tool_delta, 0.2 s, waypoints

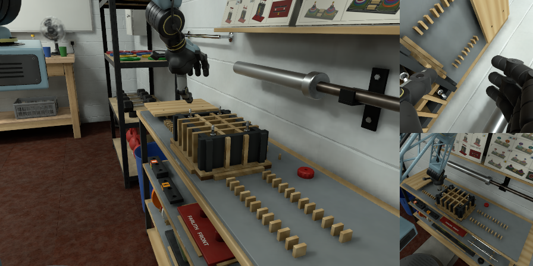R -21 170 1012, 26 72 64, 25 -69 68, 89, tips 0 -63 176, 30 50 178, 0 49 178, -30 50 178. Camera 389, 0 33 94, 100 -1 0

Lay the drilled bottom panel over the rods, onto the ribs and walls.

R535518519494492510481t500511500i500488500m500489500r500489500
